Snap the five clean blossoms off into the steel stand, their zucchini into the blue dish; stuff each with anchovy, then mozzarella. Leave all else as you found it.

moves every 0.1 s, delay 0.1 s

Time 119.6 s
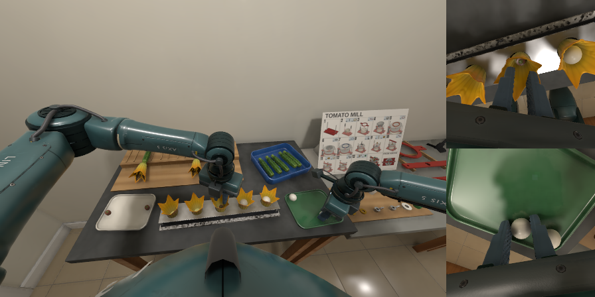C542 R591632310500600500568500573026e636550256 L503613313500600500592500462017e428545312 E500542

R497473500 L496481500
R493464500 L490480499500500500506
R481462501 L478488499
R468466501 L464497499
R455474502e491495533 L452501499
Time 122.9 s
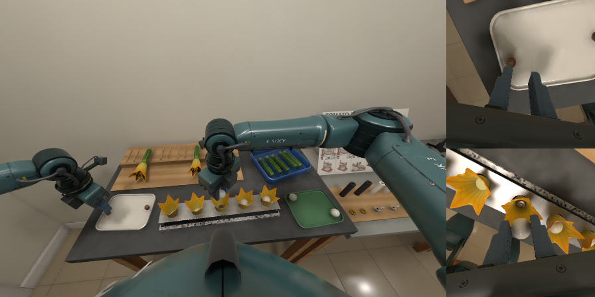C542 R502606314500600500568500573026e578547312 L406623312500600500592500462023e370545249 E500542

R500505500 L493520502
R500506500 L496518501
R500507499 L499513500
R500507499 L501508500
R500507500 L503504499
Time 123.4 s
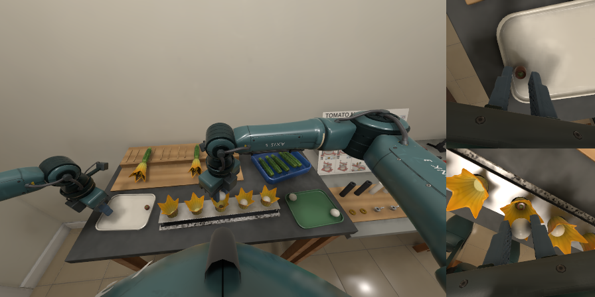C542 R502609314500600500568500573026e578549312 L403632312500600500592500462023e370547252 E500542

R500507500 L507501498
R500505500 L510500496
R500503500 L507502497
R500503500 L502504499
hold
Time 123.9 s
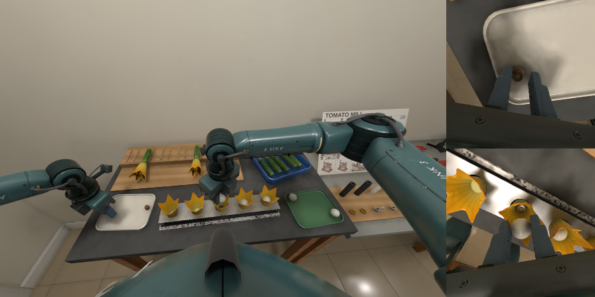C542 R502612314500600501568500573026e577551312 L407633311500600500592500462023e371547252 E500542

hold
R500500500500500500504 L500500500499500500497
L500500500499500500496
hold
L500500500500500500497
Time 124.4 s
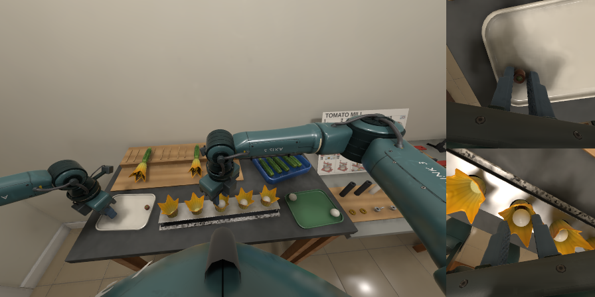C542 R502612314500600500568500573030e577551312 L406633311500600499592500462019e371547253 E500542

hold
L500500500500500500497
hold
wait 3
R500493500 L501494500
R501486500 L502486500
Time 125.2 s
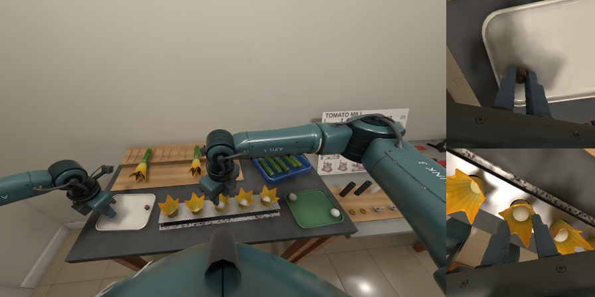C542 R502612314500600500568500573030e577550312 L406633311500600499592500462014e371547253 E500542

R504482499 L507480500
R511481499500500500504 L515476500
R524488500e509494497 L530476500e502494511
R538498500e538497488 L544478500
R550503499 L551478501500500500500e509495531
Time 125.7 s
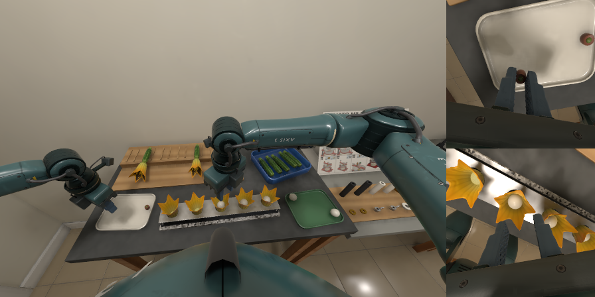C542 R509604314500600501568499573034e588546310 L417621311500600500592500462014e372543257 E500542

R556504498499500500500 L553478501
R558505498 L553479500
R557503499e550496465 L554478501
R557505499e546496461 L554481500
R557505499e544499456 L555484500
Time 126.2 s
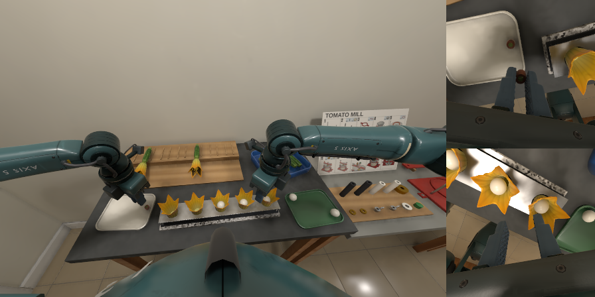C542 R540606313499600500568501573034e616546292 L446609311500600500592500462014e382542279 E500542

R557509499e538501454 L557491500
R556513499e532500454 L557496501
R556515500 L552498501
R555516500 L545498500
R554517499 L532499500
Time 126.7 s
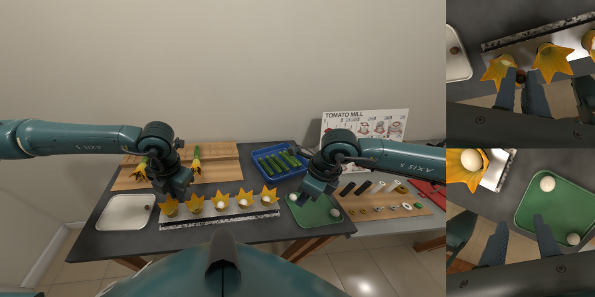C542 R572612313500600499568501573034e633547266 L476606311500600499592500462014e404541302 E500542

R554517499 L519500500
R550515500 L508500500
R543513500
R530509499
R518505500
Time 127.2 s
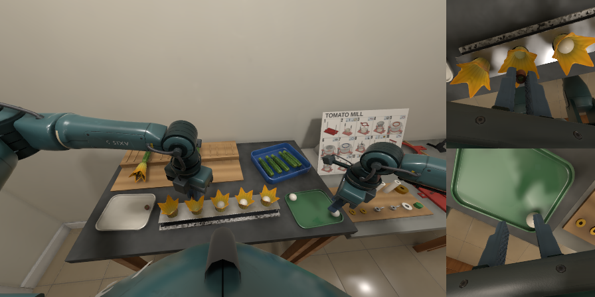C542 R599621312500600499568501573034e638546250 L483605311500600499592500462014e408541304 E500542

R508502500
R502501500
hold
hold
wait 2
R500504500 L500504500
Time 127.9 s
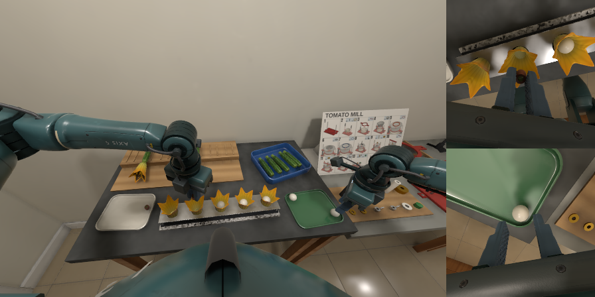C542 R602622312500600499568501573034e638546249 L483605311500600499592500462014e408541304 E500542

R500510500 L500508500
R500518500501500500500 L500513500
R501522499 L500516501e502504502
R501519499 L500514500
R500512500 L500509500
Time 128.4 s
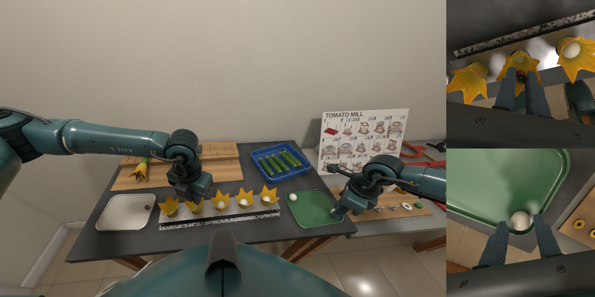C542 R602631311500600500568500573034e637548251 L483612311500600499592500462014e409544305 E500542

R500506500 L500505500
R500502500
hold
R500500500500500500497 L500500500501500500504
R500500500500500500496
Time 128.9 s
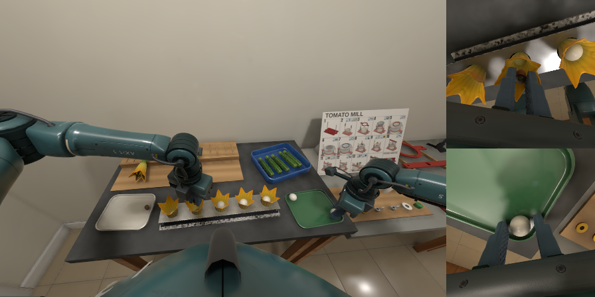C542 R602632312500600500568500573030e637548251 L483613311500600500592500462018e409544305 E500542

hold
R500500500500500500497
hold
R500500500500500500497
hold
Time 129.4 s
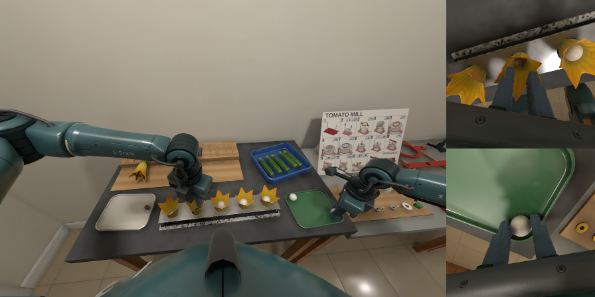C542 R602632312500600500568500573026e637548251 L483613311500600500592500462018e409544305 E500542

hold
hold
hold
R500493500500500500496 L500493500
R499484500500500500509 L499485500
R497471500 L495481500
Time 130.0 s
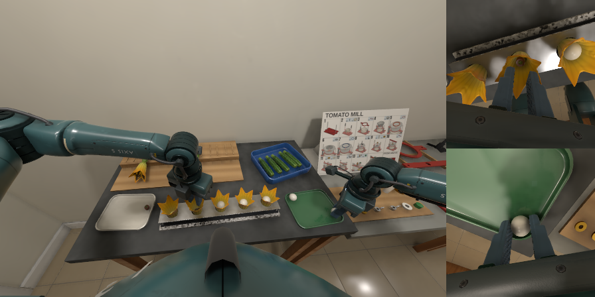C542 R602629311500600500568500573024e637547250 L483610311500600500592500462018e409543304 E500542

R492461500 L486482501500498500505
R479461500 L471490504500496500500
R465467500 L457499506500494500500
R453477500e494497529 L446504507500493500500
R445486500e490498539 L441507507500492500500
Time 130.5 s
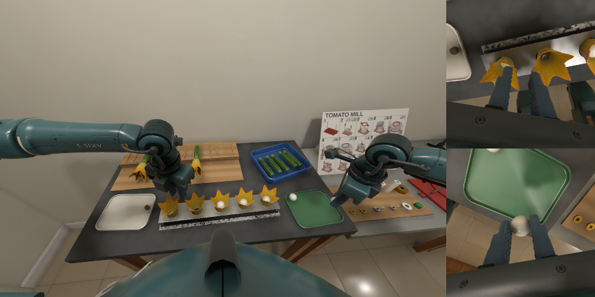C542 R587611312500600500568500573025e636546255 L465606314500600500595500470023e393541293 E500542

R442490500e485498546 L443515507500492501500
R442491499e480500548 L447524507500493501500
R442491500 L454530507500494500500
R441491499 L461531505500495500500
R441491500 L473523503500496501500
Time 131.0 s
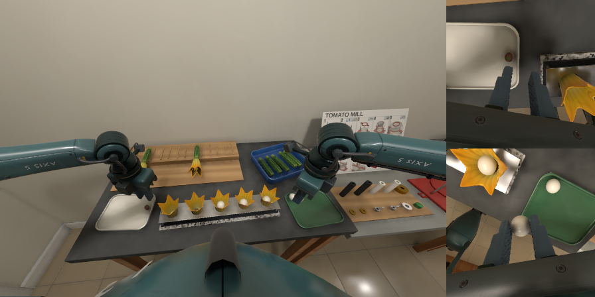C542 R551605312500600500568499573025e624545282 L436620318500600500598500483023e378546274 E500542

R442491501 L484514502
R442491501e452495544 L493507501500499500500
R442491500499500500500 L498502500e499497499
R442490500 Le500498500
R441490500
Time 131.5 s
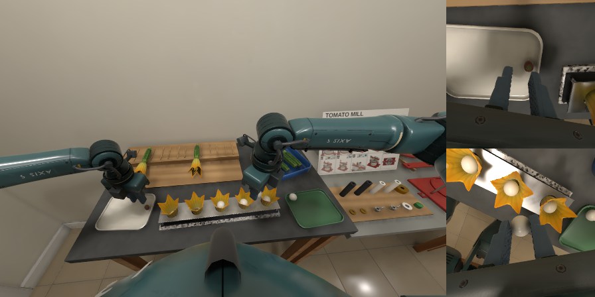C542 R522600312501600500568500573025e597543306 L433623318500600500599500484023e377547272 E500542

R441491500
R442491500
R443493500
R447498500
R458510501
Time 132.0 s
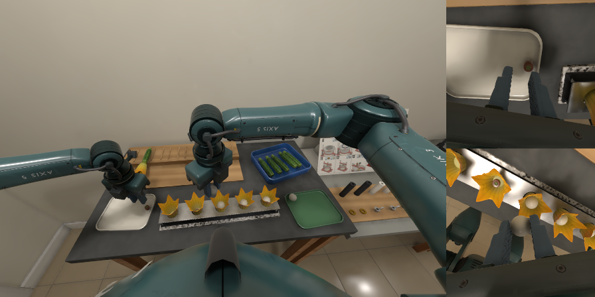C542 R491597312501600499568500573025e566542314 L433623318500600500599500484023e377547272 E500542

R472522501
R485523501
R493517500
R498509500
hold
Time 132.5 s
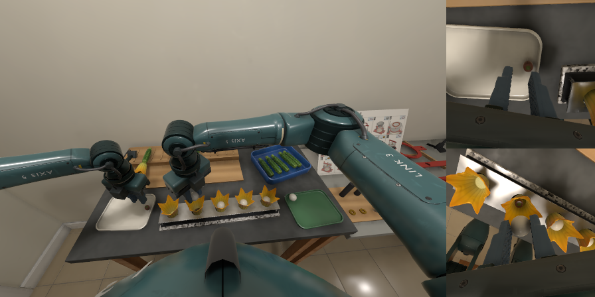C542 R482606312500600500568500573025e557547314 L433623318500600500599500484023e377547272 E500542

hold
R500500500
L500501500
R500501500 L504503499
R500502500 L508506498
R500503500 L508514498
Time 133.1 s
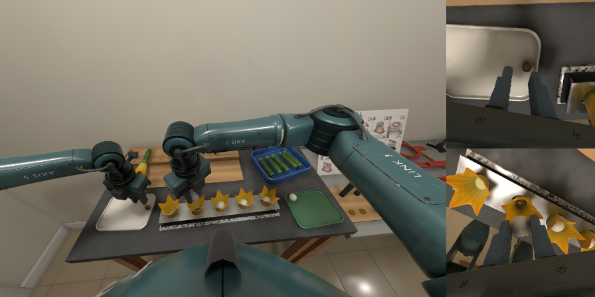C542 R482606312500600500568500573025e557547314 L435624318500600500599500484023e378547273 E500542

R500505500 L506520498
R500506500 L503519498
R500507500 L501514499
R500508500 L499507500
R500508500 L497503501
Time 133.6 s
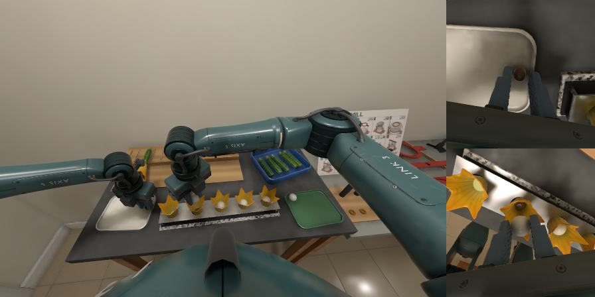C542 R482610312500600500568500573025e557549314 L436633317500600500599500484023e379551275 E500542

R500506500 L492501501
R500504500 L490501501
R500503500 L493502501
R500503500 L497503501
L500503500
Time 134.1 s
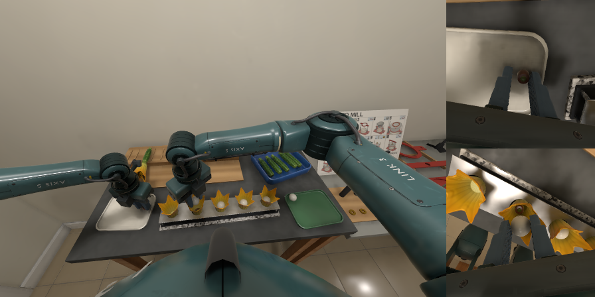C542 R482612312500600500568500573025e557550314 L433634318500600500599500484023e378551273 E500542

hold
L500500500
R500500500500500500504 L500500501500500500497
hold
hold
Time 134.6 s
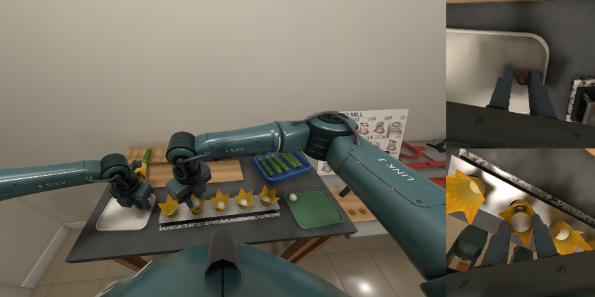C542 R482612312500600500568500573029e557550314 L433634318500600500599500484020e379551273 E500542

L500499499500500500497
hold
L500500500500500500497
hold
hold
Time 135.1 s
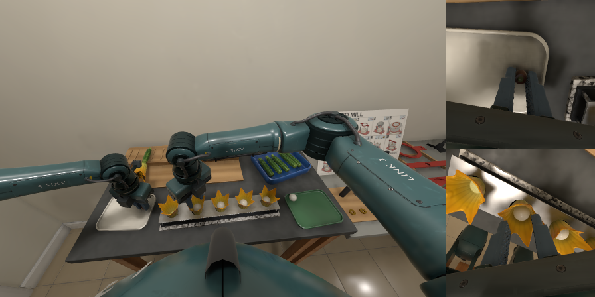C542 R482612312500600500568500573029e557550314 L433634317500600500599500484015e378551273 E500542

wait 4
L500501500
hold
hold
R500493500 L500495500e499494500
R501485500 L501488500
R506481501 L505478499
R513481502500500500505 L511470497
R528489505 L521465494
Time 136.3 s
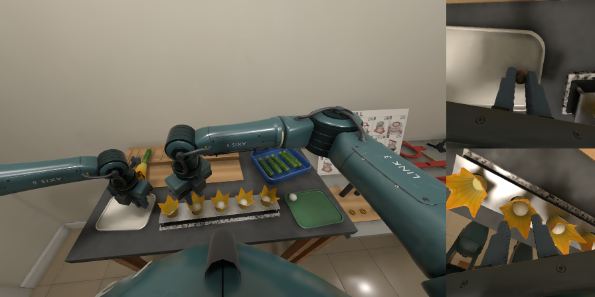C542 R484606312500600500568500573029e560546314 L435627317500600500599500484014e378547273 E500542

R543498508 L531463491
R554503510 L538464490
R559503510 L540468489
R560503510500500500500 L539478489e519490527
R559503510 L535488490e522491527
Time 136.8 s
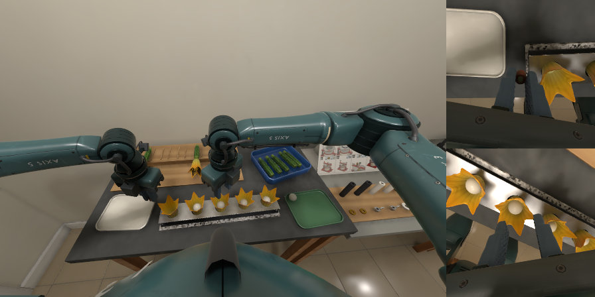C542 R514605318500600500568500573034e589546309 L455607311500600500599500484014e385542284 E500542

R559503511 L526494493
R559503511 L516498496500500500500
R560503510 L507500498
R559504511 L502500499
R557512511500500500500
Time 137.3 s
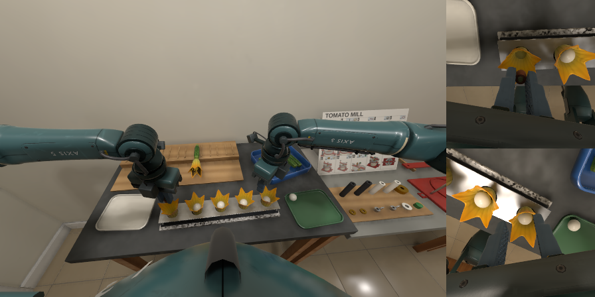C542 R544607323500600500568500573034e615546292 L463606309499600500599501484014e391541291 E500542

R554520510
R546527508e521504474
R536530507
R524524505
R515515503
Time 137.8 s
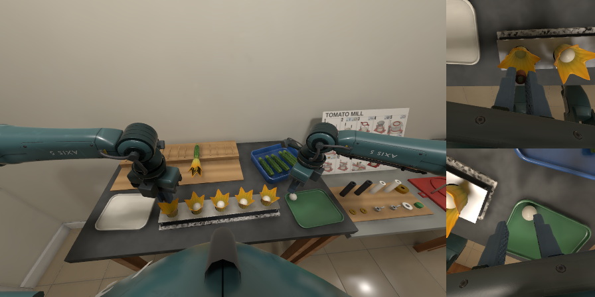C542 R569619327500600500568501573034e626548279 L463605309500600500599500484014e391540290 E500542

R507507502
hold
hold
hold
R498504498 L500504500
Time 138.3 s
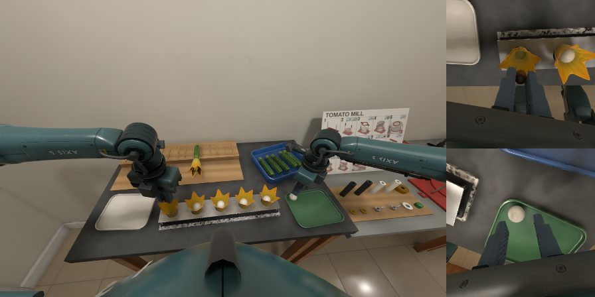C542 R572621328500600500568500573034e626549279 L463605309500600500599500484014e391540291 E500542

R497509497 L500508500
R497517497 L500513500
R498522498 L500516501
R499519498 L500514501
R499513499 L500510500
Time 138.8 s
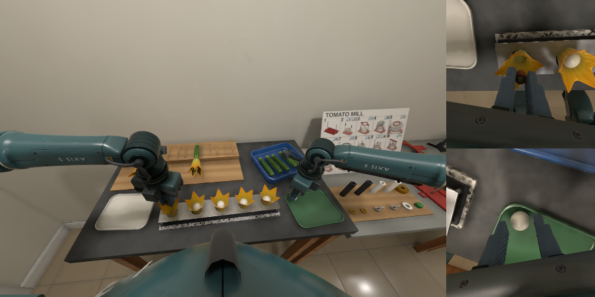C542 R570630326500600500568500573034e625552280 L463611309500600500599500484014e391544291 E500542

R500506500
hold
R500500500 L500500500
R500500500500500500497 L500500500500500500503
hold
R500500500500500500496
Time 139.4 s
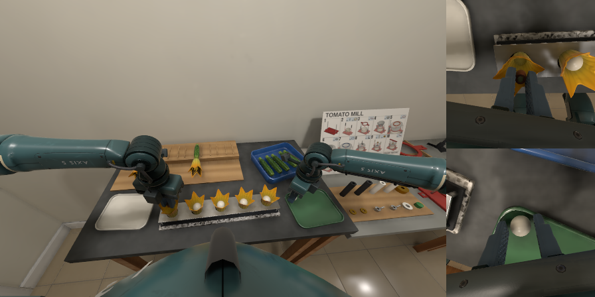C542 R570632327500600500568500573031e625553280 L463613309500600500599500484017e391544291 E500542

hold
R500500500500500500497
hold
R500500500500500500497
hold
hold
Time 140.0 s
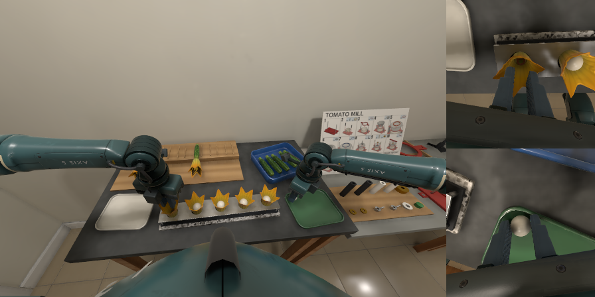C542 R570632327500600500568500573025e625553280 L463613309500600500599500484017e391544291 E500542

hold
R500494500 L500494500
R499486500500500500496 L499487500
R494475499500500500509 L496482500
R488466498 L490481501500502500539
R478459497 L477490502500504500500e484492481
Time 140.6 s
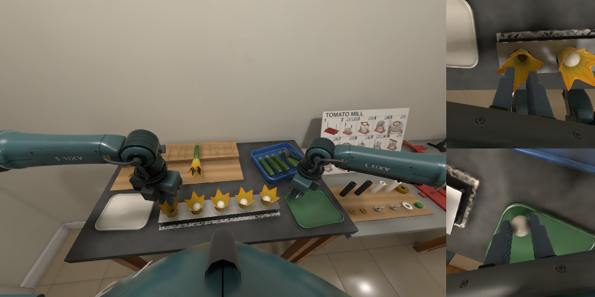C542 R568624326500600500568500573025e625550280 L462607309500600500599500484019e389541289 E500542

R469457495 L464500502500506500500
R460463493 L453507502500508500500
R453473492 L446510503500509500500
R448484492 L443511504499510500500
R446495492e463496534 L444512503499510500500
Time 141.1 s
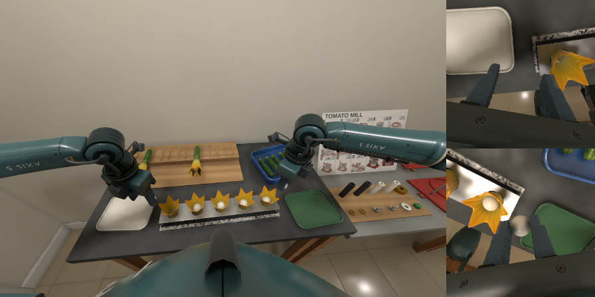C542 R548606323500600500568500573025e614546293 L438610311500600500595500470056e375543267 E500542

R444499491e458497533 L444513503500510500500
R444499491e455500530 L445513504500510500500
R444498491500500500500e451502527 L449511503500509500500
R444499492 L457510502500507501500
R444499492 L470507502500505501500
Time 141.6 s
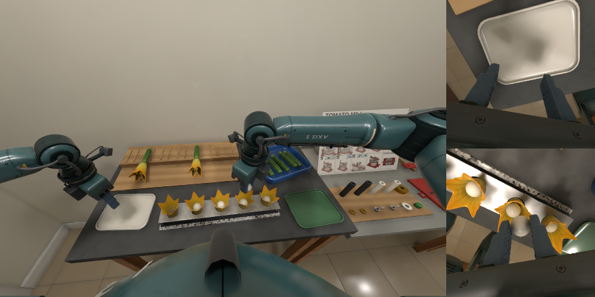C542 R517604318501600500568500573025e588545309 L409615313501600499589499454056e370544249 E500542

R444499491 L482504502501504500500
R444499491 L491502501
R444499492
R444499492
R445499492
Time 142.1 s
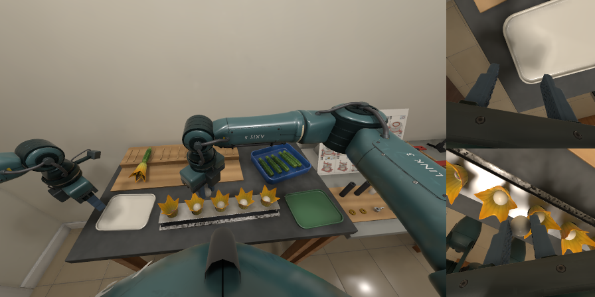C542 R485604314501600500568500573025e558546314 L402617313500600500587500450056e370545247 E500542

R450501492
R458503493
R471505496
R484506499
R493504500
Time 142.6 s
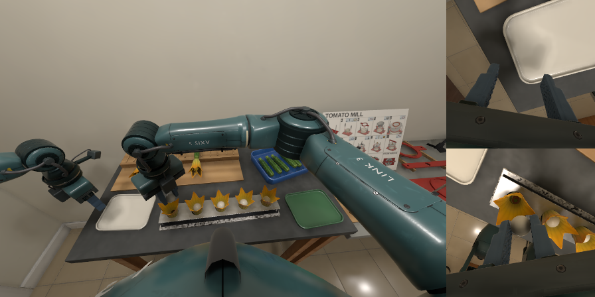C542 R463605310500600500568500573025e538547311 L402617313500600500587500450056e370545247 E500542

hold
hold
hold
R500506500
R500512499
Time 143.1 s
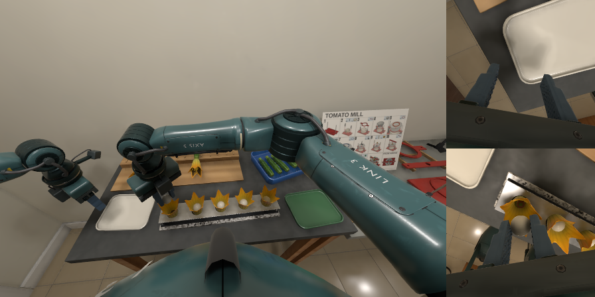C542 R462607310500600500568500573025e538548311 L402617313500600500587500450056e370545247 E500542

R500515498
R500514499500500500510
R500508499500500500504
hold
R500500500
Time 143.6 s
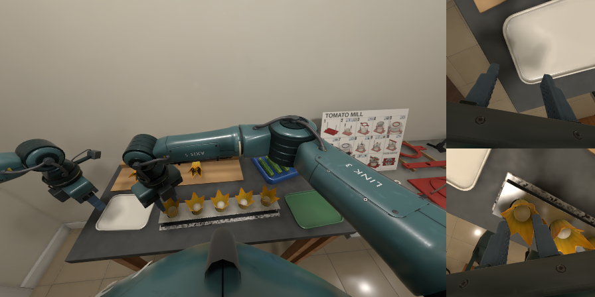C542 R462612309500600500568500573029e537550310 L402617313500600500587500450056e370545247 E500542

hold
hold
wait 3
R500493500
R501485500
R506475499
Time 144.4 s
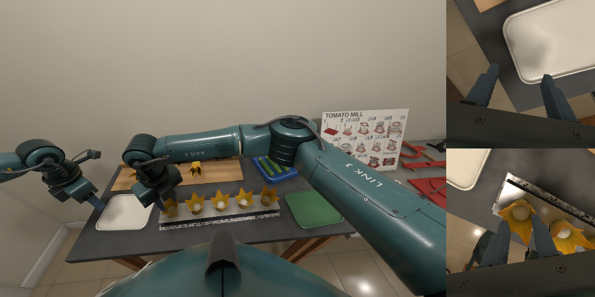C542 R462609309500600500568500573029e538549310 L402617313500600500587500450056e370545247 E500542

R514467498
R527462497
R538461495500500500540
R539464495500500500540
R535468495500500499540
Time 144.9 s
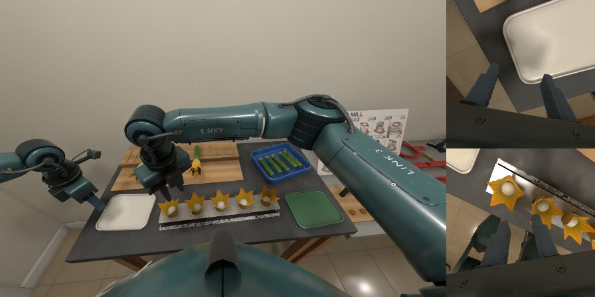C542 R475591308499600500568500573035e553539314 L402617313500600500587500450056e370545247 E500542

R525477496499500499540
R516486498499500499540
R507494500500500500532
R502499500500500500500
hold
